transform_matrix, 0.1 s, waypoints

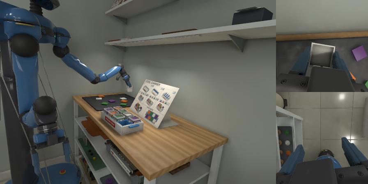R 309 -488 826, 20 -24 -95, -76 -65 0, 94. L 618 639 949, 47 15 -87, 29 -96 -1, 56. Base. Camera 563 -1026 1232, 9 97 -20, 99 -8 6
right matrix: 0.614 -0.764 0.197 0.309 -0.726 -0.645 -0.239 -0.488 0.310 0.004 -0.951 0.826; gripper: 0.094
left matrix: 0.838 0.286 0.465 0.618 0.246 -0.958 0.145 0.639 0.487 -0.007 -0.873 0.949; gripper: 0.056
base: 0.000 0.000 0.000

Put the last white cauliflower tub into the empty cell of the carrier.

right matrix: 0.614 -0.764 0.198 0.309 -0.726 -0.645 -0.238 -0.488 0.310 0.003 -0.951 0.825
left matrix: 0.846 0.265 0.463 0.601 0.232 -0.964 0.127 0.538 0.480 0.000 -0.877 0.957; gripper: 0.046
base: 0.000 0.000 -0.001
